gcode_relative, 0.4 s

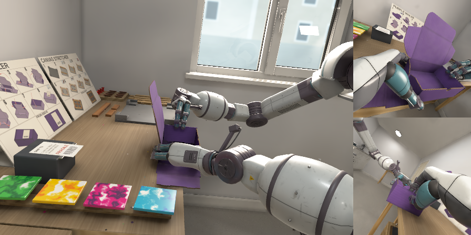R 754 -119 898, 7 73 -68, 3 68 74, 8, tips 22 51 149, 31 79 156, 5 81 157. L 754 97 867, 6 -85 -53, -100 -2 -8, 119, tips 21 16 150, 31 -141 147, 6 -136 152. Base. Camera 798 866 1227, -2 -96 -28, -99 -1 10

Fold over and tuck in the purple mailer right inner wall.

T1 G91 G1 X0.4 Y-0.7 Z-3.0 A-0.3 B0.0 C-0.4 S0.0
T2 G91 G1 X0.0 Y0.0 Z0.0 A0.0 B0.0 C0.0 S118.9
